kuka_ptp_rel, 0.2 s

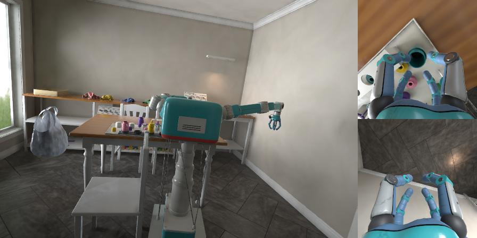R joints 67 98 -77 35 110 -93 -28, 306 -803 193, -1 1 -100, 95 -32 -1, 31, tips 0 -22 123, 22 0 123, 0 22 123, -22 0 123. L joints 97 14 -74 49 -93 79 -22, 599 -19 143, 20 -10 -97, 23 -96 15, 49, tips 0 35 122, 27 0 121, 0 -27 121, -27 0 121. Torso joints 357. Base. Camera -1401 133 509, 98 -3 -19, -1 -99 12

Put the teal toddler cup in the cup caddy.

R: PTP_REL {A1 -0.01, A2 -0.07, A3 -0.01, A4 -0.16, A5 0.01, A6 -0.01, A7 -0.09}
L: PTP_REL {A1 -0.08, A2 -0.58, A3 -0.09, A4 -1.05, A5 -0.04, A6 -0.24, A7 -0.50}
L: GRIP(66.1)
L: SET_thumb({thumb_x 0.0, thumb_y 1.1, thumb_z 0.2})
L: SET_index({index_x 3.2, index_y 0.0, index_z 0.5})
L: SET_middle({middle_x 0.0, middle_y -3.2, middle_z 0.5})
L: SET_ring({ring_x -3.2, ring_y 0.0, ring_z 0.5})
